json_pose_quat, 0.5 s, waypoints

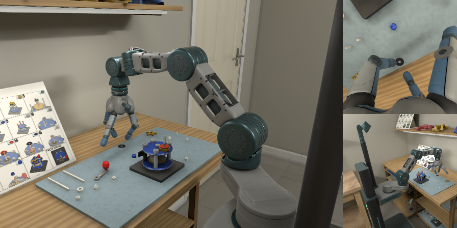R 659 -110 58, 0 0 -100, 96 28 0, 32, tips 0 -26 157, 124 0 138, 0 26 157, -124 0 138. Base. Camera -105 641 507, 55 -77 -32, -81 -58 2
{"arm": {"position": [0.659, -0.110, 0.058], "rotation": [0.002, -0.601, -0.799, -0.001], "gripper": 0.032, "thumb": [0.000, -0.026, 0.157], "index": [0.124, 0.000, 0.138], "middle": [0.000, 0.026, 0.157], "ring": [-0.124, 0.000, 0.138]}, "base": [0.000, 0.000, 0.000]}

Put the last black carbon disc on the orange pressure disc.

{"arm": {"position": [0.658, -0.110, 0.025], "rotation": [-0.001, -0.602, -0.798, -0.002], "index": [0.123, 0.000, 0.139]}}
